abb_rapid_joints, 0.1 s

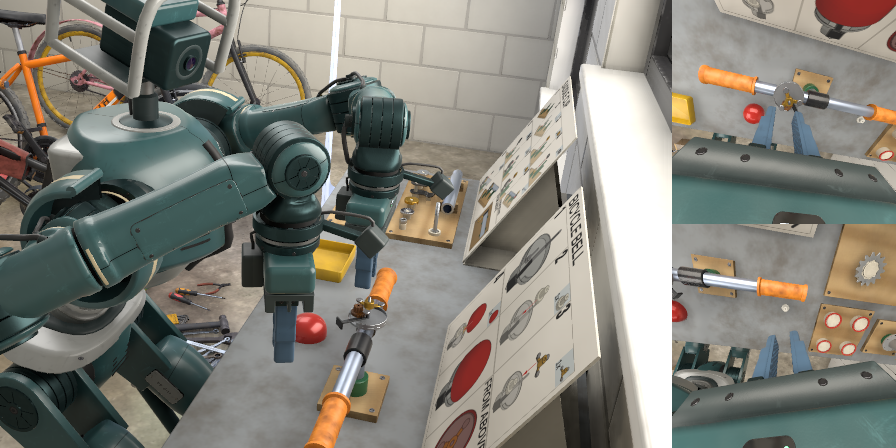R joints 147 70 -116 106 -65 112 -164, 357 -368 184, 0 1 -100, 34 -94 -1, 18. L joints 113 -12 -82 62 -71 102 -103, 403 -137 156, 0 0 -100, -1 -100 0, 24. Torso joints 252. Base. Camera 537 -1032 656, -18 88 -43, 97 23 6
T_ROB_R: MoveAbsJ [147.0,70.5,-116.5,105.6,-64.5,111.7,-164.0], vmax, fine, tool0;
T_ROB_R: g_MoveTo 17.9;
T_ROB_L: MoveAbsJ [112.6,-12.1,-82.5,62.4,-71.0,102.2,-102.7], vmax, fine, tool0;
T_ROB_L: g_MoveTo 24.3;
Set_torso [252.0];
Set_base [0.0,0.0,0.0];

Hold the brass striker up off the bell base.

T_ROB_L: MoveAbsJ [110.8,-12.8,-83.9,61.9,-72.7,100.3,-103.5], vmax, fine, tool0;
Set_base [-0.1,0.1,0.0];
